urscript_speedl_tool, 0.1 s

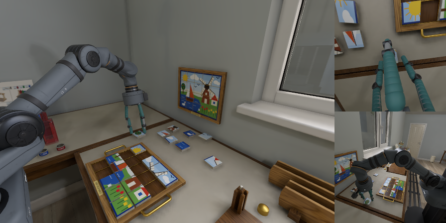R -146 384 723, 14 98 -17, -28 -12 -95, 70. Base. Camera 431, 0 37 93, 100 1 0

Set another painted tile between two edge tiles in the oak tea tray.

speedl(in_tool([-0.006, -0.004, 0.014, 0.00, 0.00, 0.00]), a=5)
rq_move(115)
set_base([0.000, 0.000, 0.00])
